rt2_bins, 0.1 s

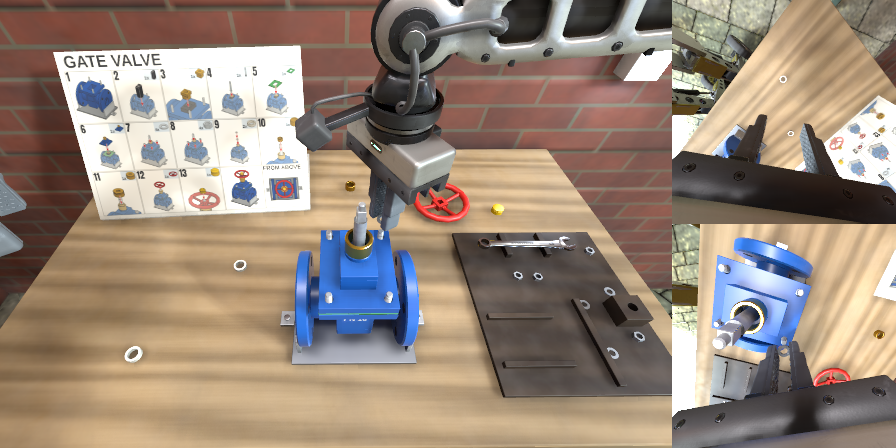R 389 -59 188, 0 0 -100, 86 50 0, 14. L 301 284 274, 0 0 -100, 87 50 0, 43. Base. Head 0 49. Camera 118 0 476, 66 0 -75, 0 -100 0

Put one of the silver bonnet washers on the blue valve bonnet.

0 128 128 125 128 128 128 229 128 128 128 128 128 128 156 128 128 128 128 128
